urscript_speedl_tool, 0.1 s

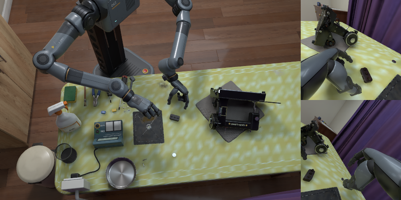R -5 1083 436, 42 86 -29, 71 -51 -49, 26, tips 17 17 124, 26 75 125, 6 44 75, -13 40 67. L 131 1206 544, -20 73 -65, -97 -7 22, 50, tips 17 -1 123, 28 -91 125, 6 -44 75, -13 -40 67. Camera 1994, -1 90 43, 100 1 0

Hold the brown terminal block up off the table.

speedl(in_tool([-0.001, 0.000, 0.000, 0.00, 0.00, 0.00]), a=5) # right
rq_move(187) # right
set_thumb([0.000, 0.000, 0.000]) # right
set_index([0.000, 0.000, 0.000]) # right
set_middle([0.000, 0.000, 0.000]) # right
set_ring([0.000, 0.000, 0.000]) # right
speedl(in_tool([0.000, 0.001, 0.000, 0.00, 0.00, 0.00]), a=5) # left
rq_move(123) # left
set_thumb([0.000, 0.000, 0.000]) # left
set_index([0.000, 0.000, 0.000]) # left
set_middle([0.000, 0.000, 0.000]) # left
set_ring([0.000, 0.000, 0.000]) # left
